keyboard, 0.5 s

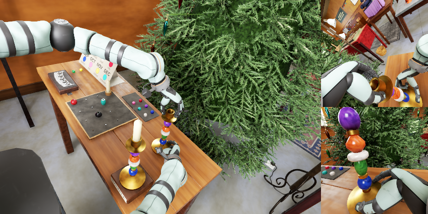R 113 647 501, -50 60 63, 77 -2 63, 38, tips 22 5 105, 19 74 106, 5 37 58. L 102 451 508, -1 100 0, -100 -1 1, 31, tips 12 -20 104, 20 -64 106, 6 -64 105. Base. Camera 662, 10 64 76, 99 -15 0

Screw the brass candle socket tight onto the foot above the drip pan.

R> s1 x15 thumb 0 -2 0 index 0 3 0 middle 0 0 -3 L> d1 s1 q53 x9 thumb 0 -2 0 index 0 8 0 middle 0 6 0
